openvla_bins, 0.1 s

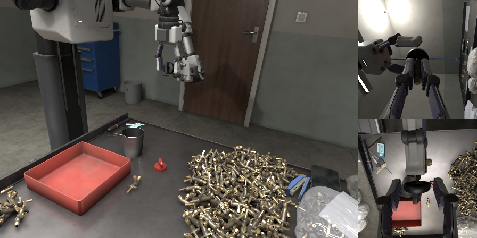R -36 -174 788, -4 88 47, 90 23 -37, 52. L -20 -175 823, -41 8 -91, 1 100 9, 10. Camera 459, 7 -91 -42

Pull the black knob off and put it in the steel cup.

127 128 127 134 129 127 139 127 128 128 114 132 101 0
